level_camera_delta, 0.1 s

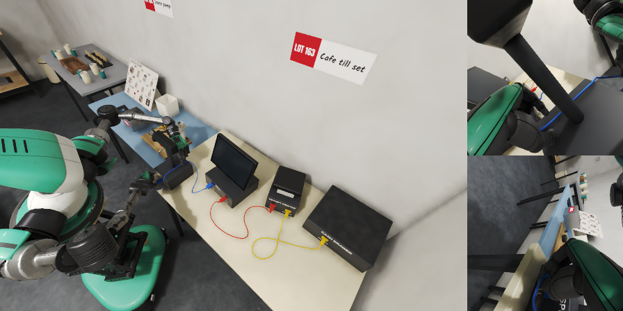R -397 917 625, 35 84 41, -74 -2 67, 0, tips 13 41 124, 18 50 123, 7 43 68, -10 40 61, -21 40 55. L -265 856 738, 15 93 -32, -49 36 79, 14, tips 14 -27 124, 15 -68 126, 6 -44 74, -10 -40 66, -22 -39 59. Base. Camera 963, 2 74 68, 100 -2 0

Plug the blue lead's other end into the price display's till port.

R503500502500500500500t502509497i500496499m500500497r500500498l500501498 L499516497498501501520t507521501i500500500m500500500r500500500l501500499 B500500500
